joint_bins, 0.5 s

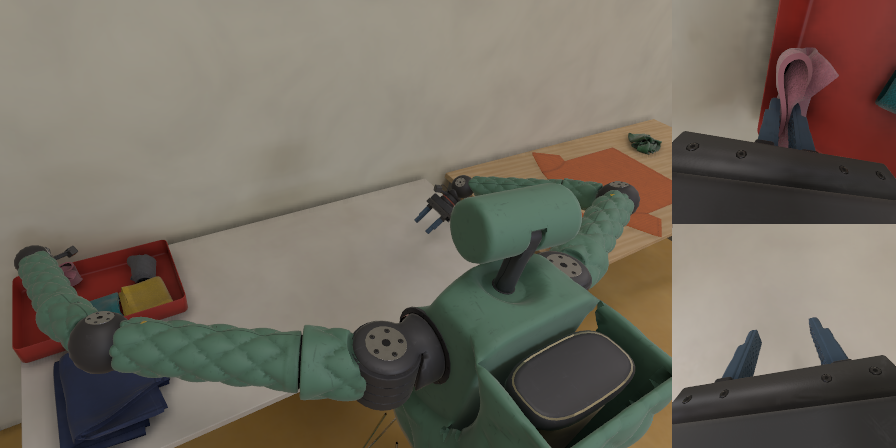R joints 87 75 -108 104 136 -55 -86, 676 -398 917, 0 74 -67, 100 0 0, 60. L joints 87 61 -109 49 117 -36 -111, 957 844 914, 61 0 -79, -79 -1 -61, 11. Torso joints 705. Base. Camera -257 600 1990, 64 -41 -65, -48 -88 9

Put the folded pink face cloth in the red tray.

128 128 128 128 128 128 128 139 123 141 130 149 122 147 133 14 128 128 128 128
